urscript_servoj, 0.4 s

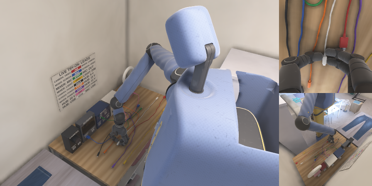R joints 67 64 -116 116 -48 -28 -40, 462 -397 2, 1 2 -100, -99 12 -1, 7, tips 0 -18 159, 15 8 160, -15 14 160. Torso joints 914. Base. Camera 96 514 1234, 19 -76 -61, -96 -28 4
servoj([1.1658, 1.1151, -2.0260, 2.0167, -0.8359, -0.4840, -0.7038])
rq_move(243)
set_thumb([0.000, -0.018, 0.159])
set_index([0.015, 0.008, 0.160])
set_middle([-0.015, 0.014, 0.160])
set_torso([0.914])
set_base([0.000, 0.000, 0.0000])

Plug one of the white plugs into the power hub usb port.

servoj([1.1649, 1.1158, -2.0259, 2.0160, -0.8334, -0.4836, -0.7065])
rq_move(249)
set_thumb([0.000, -0.016, 0.158])
set_index([0.015, 0.006, 0.159])
set_middle([-0.015, 0.013, 0.160])
set_base([0.000, 0.000, -0.0002])
